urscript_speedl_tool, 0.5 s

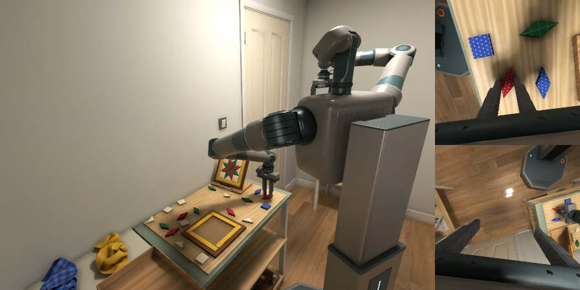R 632 231 1314, 0 100 0, -92 0 -39, 128. L 270 733 1140, 0 100 -1, -71 0 70, 30. Base. Camera 763, -2 32 95, 100 6 0

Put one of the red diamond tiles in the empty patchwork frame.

speedl(in_tool([0.000, 0.000, 0.000, 0.00, 0.00, 0.00]), a=5) # right
rq_move(0) # right
speedl(in_tool([0.110, 0.002, -0.098, -0.01, 0.00, 0.19]), a=5) # left
rq_move(255) # left
set_base([0.000, 0.000, 0.000])
